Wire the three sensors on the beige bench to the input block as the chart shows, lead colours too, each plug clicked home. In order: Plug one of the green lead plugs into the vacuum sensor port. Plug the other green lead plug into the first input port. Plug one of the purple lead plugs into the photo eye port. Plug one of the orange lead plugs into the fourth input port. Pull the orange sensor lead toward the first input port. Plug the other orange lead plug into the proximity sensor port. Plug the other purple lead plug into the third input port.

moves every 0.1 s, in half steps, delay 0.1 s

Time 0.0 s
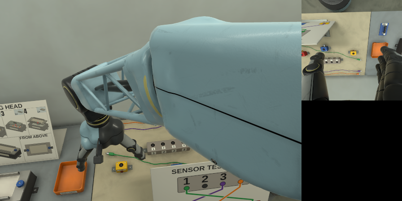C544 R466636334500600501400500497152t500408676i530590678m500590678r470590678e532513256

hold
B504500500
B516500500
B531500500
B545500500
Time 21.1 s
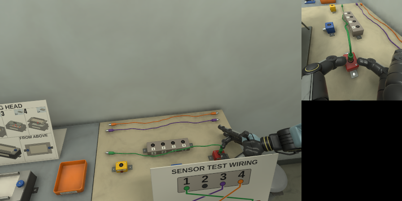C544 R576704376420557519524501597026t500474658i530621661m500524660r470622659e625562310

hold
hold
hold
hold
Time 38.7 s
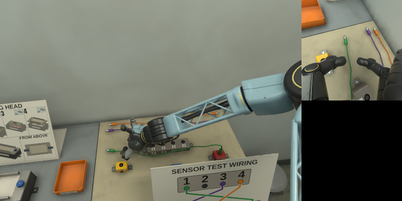C544 R463699386443576532535487593027t500474657i530624658m500524660r470622659e593579338

R421530501505508507500
R450528499505506507500
R478516501
hold
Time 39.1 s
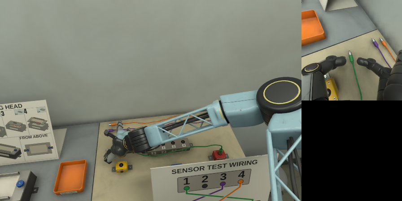C544 R446704386442572538541486590027t500473657i530625657m500524660r470622659e587599344

hold
hold
hold
hold
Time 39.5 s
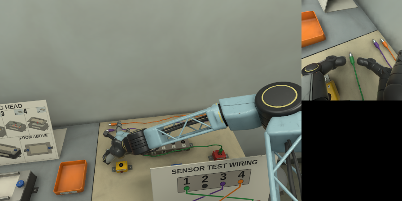C544 R445705386441571538541486590027t500473657i530625657m500524660r470622659e587601344

hold
hold
hold
hold
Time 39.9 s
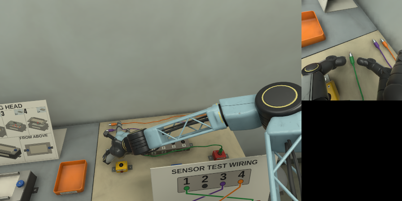C544 R445705386441571538541486590027t500473657i530625657m500524660r470622659e587601344

hold
hold
hold
hold
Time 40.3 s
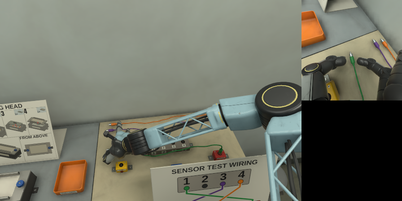C544 R445705386441571538541486590027t500473657i530625657m500524660r470622659e587601344

hold
hold
hold
hold
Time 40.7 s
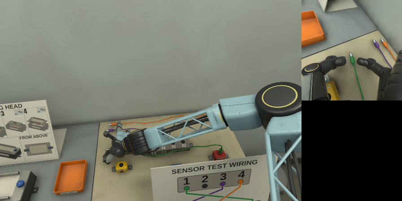C544 R445705386441571538541486590027t500473657i530625657m500524660r470622659e587601344

hold
hold
hold
hold
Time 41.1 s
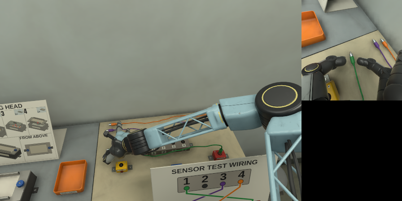C544 R445705386441571538541486590027t500473657i530625657m500524660r470622659e587601344

hold
hold
R499516510
R499532518
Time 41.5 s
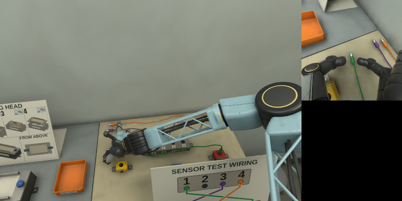C544 R445705386441571538541486590027t500473657i530625657m500524660r470622659e587601344

R500540516e499536504
R499534508e502538502
R500524502
R500518500
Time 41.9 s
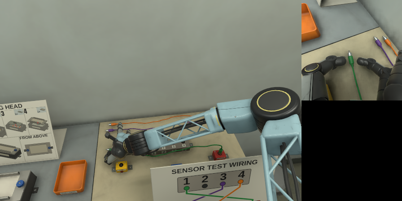C544 R445712389441571538541486590027t500473657i530625657m500524660r470622659e586607345

R500508500
hold
Rt500501501m500498500r500503498
Rt500505501m500495500
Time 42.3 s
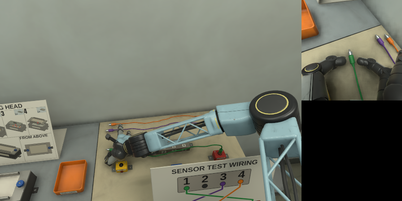C544 R445714389441571538541486590027t500474657i530625657m500524660r470622659e586610345

hold
Rm500495500
Rt500503500m500495500
Rt500503500m500495500
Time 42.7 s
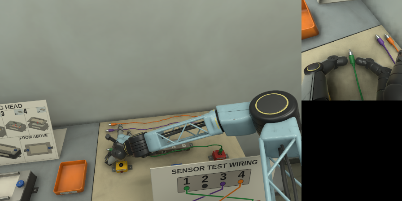C544 R445714389441571538541486590018t500478658i530625657m500519660r470624657e586610345

Rt500503500m500495500
Rt500504500m500495500
Rt500504500m500498500
Rt500502498i500499501m500495497r500499501
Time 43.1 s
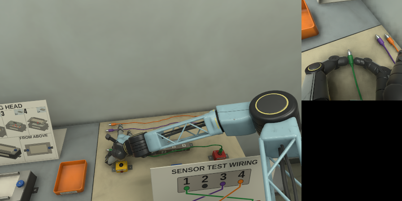C544 R445714389441571538541486590010t500480658i530625657m500514660r470625657e586610345

Rt500509494i500496504m500484490r500494505
Rt500515490i500493506m500475482r500493506
Rt500513492i500492507m500479487r500492506
Rt500511494i500489508m500482490r500492506
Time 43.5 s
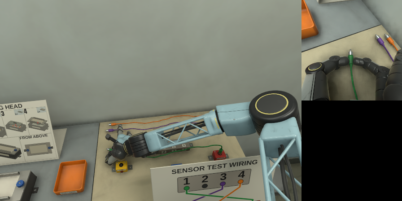C544 R445714389441571538541486590007t500481658i530621660m500512659r470621660e586610345

Rt500513492i500492506m500480488r500492506
Rt500515491i500494505m500477486r500492506
Rt500517489i500493504m500475483
R498500498t500519488i500497502m500473481r500492506
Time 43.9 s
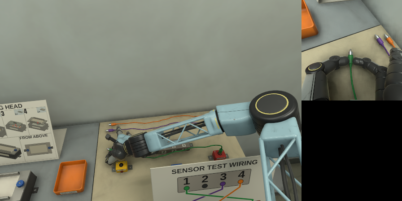C544 R445714389441571539541485590007t500481658i530611668m500512659r470617663e586610345

R500492498499498492500t500519487
R504480499501498482500t500521487m500471480r500492505e461428506
R510470499504498474500r500492505e449408505
R521468497503498466500r500492505e433392500
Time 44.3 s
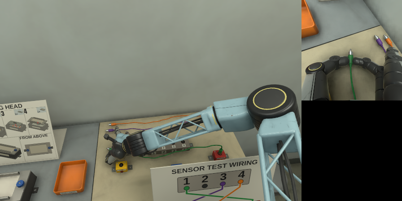C544 R446712389446574539540482590007t500482658i530605672m500512660r470611668e582603346

R527464498503498462500t500520486r500492505e420374492
R529462496502500458500r500492505e411372485
R535462497500500456500r500492504e412382479
R543460498497500451500e411394475
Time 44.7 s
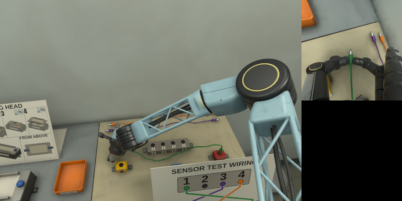C544 R451705388465584541533470590006t500482659i530605672m500512661r470602673e568580345

R551456497496500445500e409410473
R557452498493500438500r500497501e413430475
R565452497487500435500e420454480
R571454498483502435500e429476488
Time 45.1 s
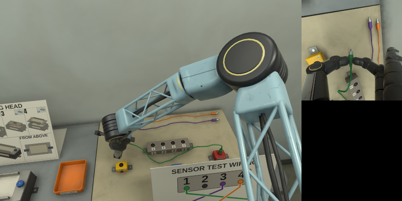C544 R462697388498592539520462590006t500482659i530605672m500512661r470596676e552561339

R577460499479500434500
R583466502473498437500
R590474507468498439500
R590486509468496443500
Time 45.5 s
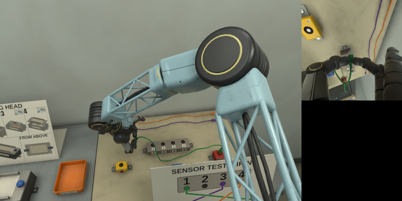C544 R478688388537589527504470595006t500482659i530605672m500512661r470595676e540558337

R580500508469494449500
R560512507472492458500
R534522505477492466500
R512522502483494477500
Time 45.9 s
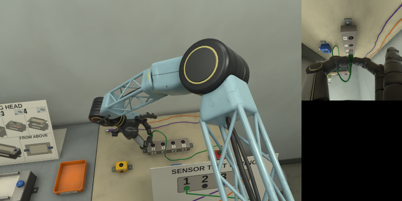C544 R495687389565575511492492599006t500482659i530605672m500512661r470595676e533566340

R502514500
R502504500499500496500t500519486m500472480
Rt500516489i500501499m500477485r500497501
Rt500513491i500499501m500482489r500494503
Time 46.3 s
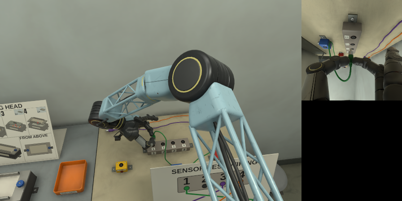C544 R497690389572569508490500599006t500482659i530605672m500512661r470595676e528572342

Rt500510493i500500499m500486492r500496502
Ri500503498r500499500
R498504500500500498500r500502499
R493516503503500494500i500497501r500503499
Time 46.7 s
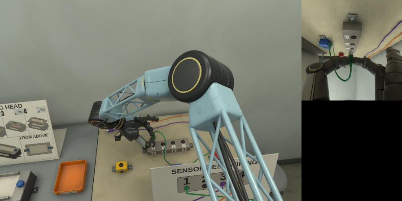C544 R497690389573568508490500599006t500482659i530604673m500512661r470590678e528572342

R489530506505500493500i500497501r500503499
R491534507505500495500
R495530503503500496500i500496502
R498520502503498496500i500494503
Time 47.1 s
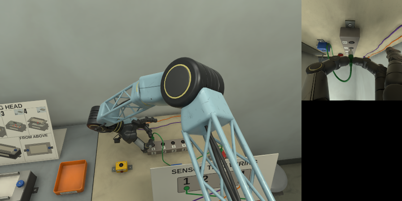C544 R495696390575565509490498599006t500482659i530602673m500512661r470593677e523577343

R498516500
R500514500
R502512500
R500510500500500502500i500498501r500501500
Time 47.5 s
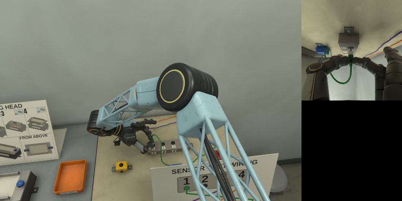C544 R495699391576564510489497599006t500482659i530597676m500512661r470594677e521581343

R500508498m500485491
R500508498t500512492m500482489
R500508500t500514491i500499500m500479487
R500508500t500516489m500476484
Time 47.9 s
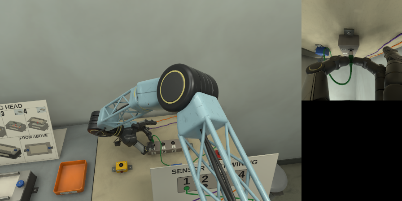C544 R495700391576564510489497599006t500482658i530596676m500512661r470595677e521581344

Rt500518488m500473481
Rt500519487m500471479
R500508500m500470479
hold
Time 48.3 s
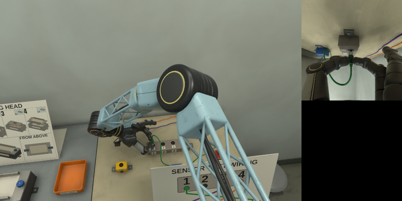C544 R495701391576564510489497599006t500482658i530595676m500512661r470595677e521582344

hold
R502508500
hold
R502510500
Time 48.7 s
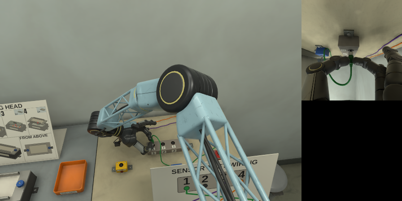C544 R495701391576564510489497599006t500482658i530595676m500512661r470595677e521582344

hold
R500510500
R500512500
hold
hold
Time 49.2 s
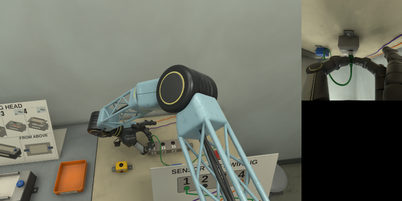C544 R495701391576564510489497599006t500482658i530595676m500512661r470595677e521582344

R502512498
R500514498
R500514500
R500512500
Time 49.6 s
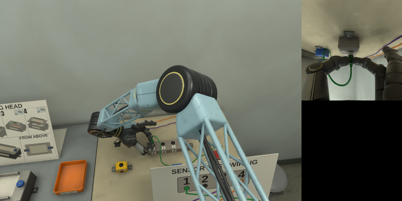C544 R495702391576564510489497599006t500482658i530595676m500512661r470595677e521582344

hold
R500512500
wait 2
R500506500t500513492m500479487
R500502500t500503498m500494497
Rt500499500m500500501
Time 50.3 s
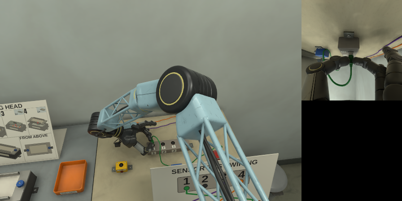C544 R495702391576564510489497599006t500482658i530595676m500512661r470595677e521583344

Rm500501500
Rt500499500m500502500
Rt500498500
Rt500495500m500504500
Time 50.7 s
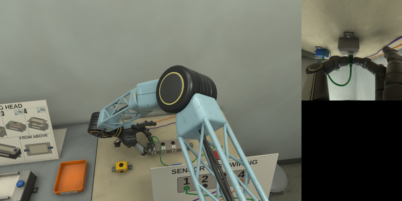C544 R495702391576564510489497599008t500481658i530595676m500513661r470595677e521583344

Rt500493500i500512494m500508500r500512493
Rt500492500i500517491m500510499r500517491
Rt500495500i500520488r500519489
Rt500498500i500516489m500504499r500517488
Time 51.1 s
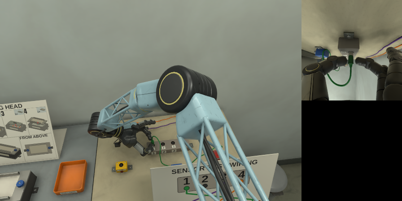C544 R495702391576564510489497599023t500475658i530607670m500521661r470607670e521583344

Ri500514489r500511492
R498498500500500502500t500501500i500510492r500510492
R490490499498502512500t500501500m500501500r500507495
R480482499495502523500t500500499
